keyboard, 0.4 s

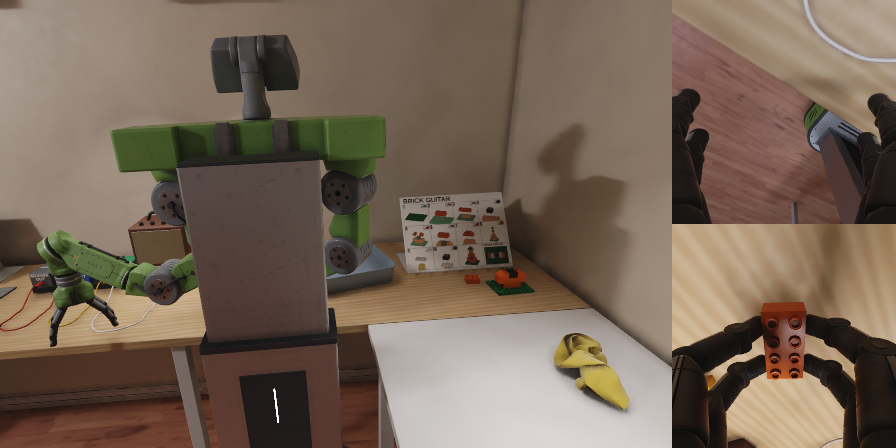R -379 615 1111, -6 100 2, -37 -1 -93, 24, tips 19 -20 145, 18 21 146, -18 20 146, -18 -20 146. L -744 610 910, 0 100 0, 82 0 58, 126, tips 18 74 147, 18 -74 147, -18 -74 147, -18 74 147. Base. Camera 673, -1 33 94, 100 4 0

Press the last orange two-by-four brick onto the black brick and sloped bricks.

R> d86 r34 w64 e12 x15
